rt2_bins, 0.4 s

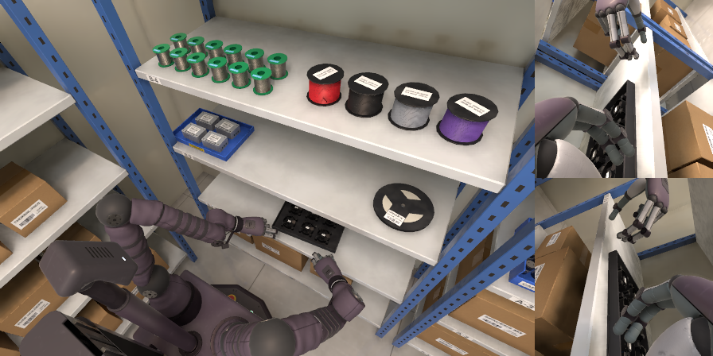R 460 -324 609, 56 7 -82, 24 94 24, 60, tips 15 5 139, 24 79 140, 6 80 141, -9 32 70, -22 31 62. L 460 -28 610, 40 -9 -91, -32 92 -23, 60, tips 15 -4 140, 24 -79 140, 6 -79 141, -9 -32 70, -22 -32 63. Camera 13 -450 1726, 50 40 -77, 52 -85 -10

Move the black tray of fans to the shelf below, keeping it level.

1 128 128 128 128 128 128 122 128 128 128 128 128 128 128 128 128 128 128 128 128 128 128 128 128 128 128 128 128 121 128 128 128 128 128 128 128 128 128 128 128 128 128 128 128
